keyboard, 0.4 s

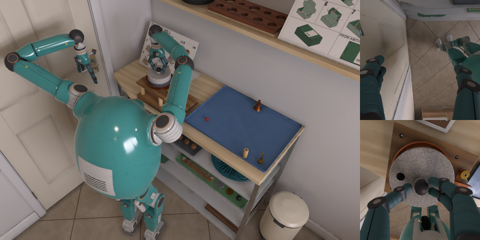R -128 984 1346, 0 100 0, 94 0 -34, 30, tips 0 -24 146, 12 23 147, -12 23 147. L -510 959 1250, 1 100 0, 69 -1 -72, 126, tips 0 75 145, 12 -74 147, -12 -74 147. Base. Camera 1198, 0 73 69, 100 0 0

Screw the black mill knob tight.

R> x10 thumb 0 5 0 index 0 -5 0 middle 0 -6 0
